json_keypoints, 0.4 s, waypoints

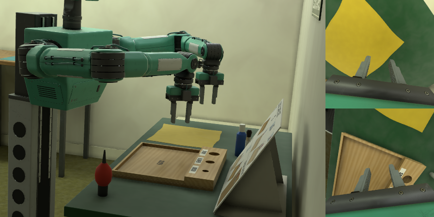R 553 -25 133, 0 -1 -100, 72 69 -1, 44. L 524 330 143, 0 0 -100, 72 70 0, 44. Base. Camera 1283 -1786 580, -41 89 -21, 90 43 7
{"right": {"points": [553.4, -23.7, 253.2, 529.9, -46.9, 133.4, 576.1, -2.4, 132.9]}, "left": {"points": [523.8, 329.8, 262.7, 547.2, 351.9, 142.7, 501.2, 307.2, 142.6]}, "base": [0.0, 0.0, 0.000]}

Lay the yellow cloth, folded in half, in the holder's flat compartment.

{"right": {"points": [503.3, 122.8, 205.3, 472.2, 113.0, 85.4, 533.7, 131.5, 85.2]}, "left": {"points": [468.9, 345.3, 202.9, 499.7, 353.8, 82.9, 438.4, 335.0, 83.0]}}
